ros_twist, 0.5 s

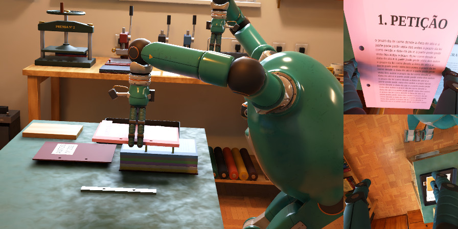R 308 -226 280, 0 0 -100, 0 100 0, 126, tips 0 -75 146, 12 74 147, -12 74 147. L 432 457 131, 1 1 -100, 23 -97 0, 126, tips 0 90 135, 12 -88 137, -12 -89 137. Base. Camera 79 1731 538, 19 -95 -25, -98 -21 5

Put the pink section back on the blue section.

right_twist: {linear: {x: 0.000, y: 0.000, z: 0.000}, angular: {x: 0.00, y: 0.00, z: 0.00}}
right_gripper: {position: 0.126}
right_thumb: {thumb_x: 0.000, thumb_y: 0.000, thumb_z: 0.000}
right_index: {index_x: 0.000, index_y: 0.000, index_z: 0.000}
right_middle: {middle_x: 0.000, middle_y: 0.000, middle_z: 0.000}
left_twist: {linear: {x: -0.047, y: -0.220, z: -0.002}, angular: {x: -0.01, y: -0.01, z: -0.01}}
left_gripper: {position: 0.126}
left_thumb: {thumb_x: 0.000, thumb_y: 0.000, thumb_z: 0.000}
left_index: {index_x: 0.000, index_y: 0.000, index_z: 0.000}
left_middle: {middle_x: 0.000, middle_y: 0.000, middle_z: 0.000}
cmd_vel: {linear: {x: 0.000, y: 0.000}, angular: {z: 0.000}}
